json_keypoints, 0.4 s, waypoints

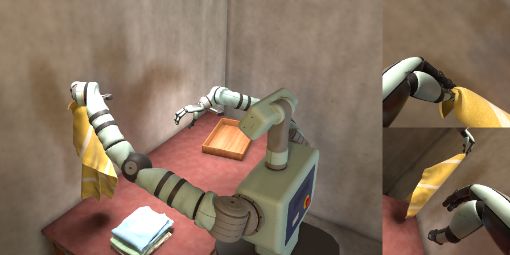R 513 -186 421, 30 39 -87, 53 69 49, 50, tips 13 8 104, 18 71 105, 4 71 105. L 737 159 620, 54 -20 -82, -77 27 -58, 0, tips 10 -30 106, 18 -42 106, 3 -42 106. Base. Camera -280 852 1151, 51 -70 -50, -82 -58 -2
{"right": {"points": [476.1, -232.4, 525.4, 494.0, -209.6, 403.8, 531.1, -161.7, 438.2], "thumb": [12.5, 8.3, 104.2], "index": [17.7, 70.6, 105.3], "middle": [3.8, 70.6, 104.9]}, "left": {"points": [671.4, 182.8, 718.4, 728.8, 161.7, 614.7, 744.2, 156.2, 626.3], "thumb": [10.1, -30.0, 105.9], "index": [18.5, -42.1, 105.5], "middle": [2.7, -42.2, 105.8]}, "base": [0.0, 0.0, 0.000]}

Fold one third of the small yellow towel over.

{"right": {"points": [473.8, -237.6, 525.7, 491.7, -214.5, 404.1, 529.0, -166.5, 438.9], "thumb": [12.6, 8.4, 104.1], "index": [17.7, 71.3, 105.3], "middle": [3.8, 70.7, 104.8]}, "left": {"points": [668.9, 176.6, 721.0, 726.5, 155.9, 617.3, 741.8, 150.4, 628.8], "thumb": [15.4, -55.9, 96.1], "index": [15.9, -27.1, 98.8], "middle": [4.3, -34.4, 101.9]}, "base": [-16.3, -71.1, 0.000]}
